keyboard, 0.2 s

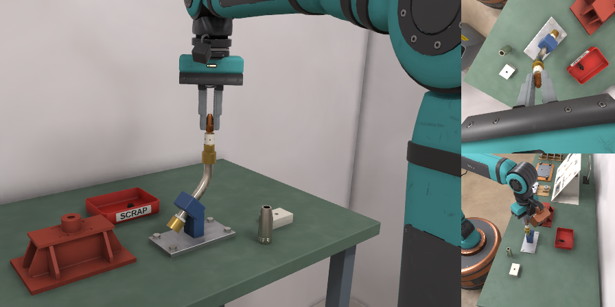R -32 196 846, 0 100 0, -100 0 -8, 13. Camera 1222, 1 29 96, 100 -3 0

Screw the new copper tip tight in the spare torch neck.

> e24 x13
